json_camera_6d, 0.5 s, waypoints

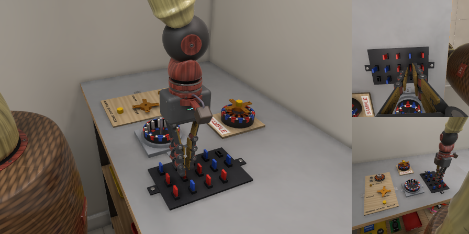R 19 101 649, 0 86 51, -91 21 -35, 14. Camera 471, -1 -86 -51
{"arm": {"position": [0.019, 0.101, 0.649], "rotation": [0.409, 0.464, -0.786, -0.912, 0.213, -0.350], "gripper": 0.014}}

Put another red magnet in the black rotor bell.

{"arm": {"position": [0.019, 0.111, 0.654], "rotation": [0.410, 0.460, -0.788, -0.912, 0.216, -0.348], "gripper": 0.000}}
